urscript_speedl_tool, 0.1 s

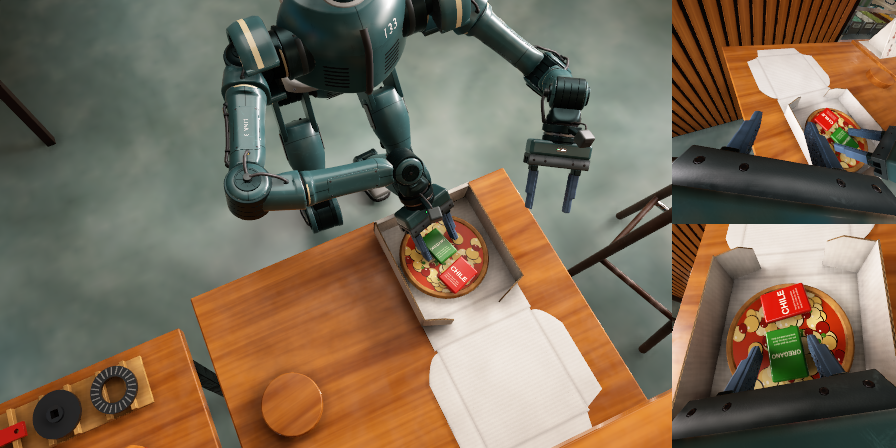R 179 1157 425, 40 78 -48, -78 1 -62, 63. L 374 1032 459, -12 55 -82, -99 -1 15, 60. Base. Camera 1189, -3 92 38, 100 3 0

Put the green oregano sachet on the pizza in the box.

speedl(in_tool([0.075, -0.003, -0.135, 0.00, 0.00, 0.00]), a=5) # right
rq_move(108) # right
speedl(in_tool([0.000, 0.000, 0.000, 0.00, 0.00, 0.00]), a=5) # left
rq_move(117) # left
set_base([0.000, 0.000, 0.00])
